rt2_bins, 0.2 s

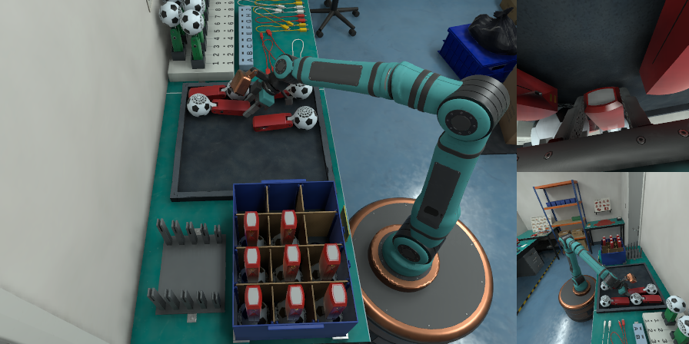R 676 -380 29, 64 5 -77, -7 100 0, 48. Base. Camera 596 547 1014, 2 -55 -83, -100 -4 0

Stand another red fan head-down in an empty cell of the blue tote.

0 117 132 154 121 128 128 166 128 128 128
